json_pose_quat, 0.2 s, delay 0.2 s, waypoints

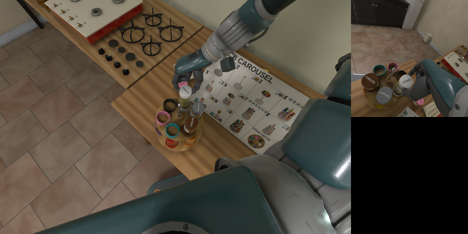R 393 -145 274, -18 9 -98, 42 91 1, 22, tips 16 21 124, 16 71 125, 7 45 62, -10 43 56, -22 41 51. Base. Head -17 66. Camera 110 -22 732, 39 -12 -91, -30 -95 0
{"arm": {"position": [0.393, -0.145, 0.274], "rotation": [0.099, -0.212, -0.972, -0.024], "gripper": 0.022, "thumb": [0.016, 0.021, 0.124], "index": [0.016, 0.071, 0.125], "middle": [0.007, 0.045, 0.062], "ring": [-0.010, 0.043, 0.056], "little": [-0.022, 0.041, 0.051]}, "base": [0.000, 0.000, 0.000], "head": [-0.302, 1.149]}

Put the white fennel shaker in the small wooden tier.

{"arm": {"position": [0.395, -0.147, 0.255], "rotation": [0.098, -0.219, -0.971, -0.024], "gripper": 0.007, "thumb": [0.018, 0.040, 0.119], "index": [0.017, 0.054, 0.121], "ring": [-0.011, 0.042, 0.056], "little": [-0.021, 0.041, 0.051]}, "head": [-0.299, 1.149]}
